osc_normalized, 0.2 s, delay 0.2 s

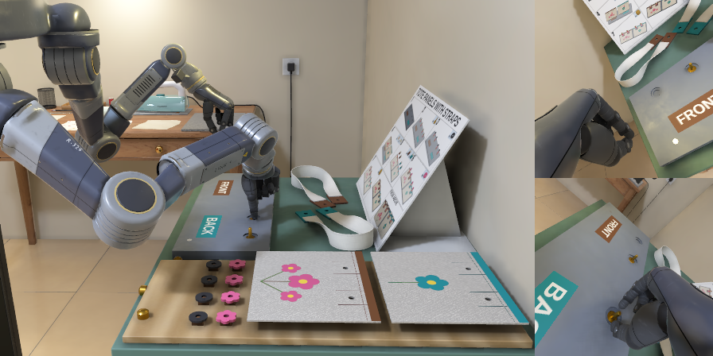R 484 122 36, 2 9 -100, 0 100 9, 10, tips 15 29 124, 15 64 126, 7 45 72, -10 41 64, -22 39 58. L 372 442 128, 0 0 -100, -100 0 0, 0, tips 12 -39 123, 19 -48 125, 7 -44 68, -10 -42 61, -22 -40 55. Base. Camera 567 -1020 473, -5 95 -30, 100 4 -1

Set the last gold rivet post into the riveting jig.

[-0.004, -0.013, 0.121, 0.000, 0.000, 0.000, 0.81, 0.000, 0.000, 0.000, 0.000, 0.000, 0.000, -0.003, -0.004, 0.006, 0.000, -0.007, 0.007, 0.000, 0.000, 0.000, 0.000, 0.000, 0.000, 0.000, 0.000, 0.000, 1.00, 0.000, 0.000, 0.000, 0.000, 0.000, 0.000, 0.000, 0.000, 0.000, 0.000, 0.000, 0.000, 0.000, 0.000, 0.000, 0.000, 0.000, 0.000]
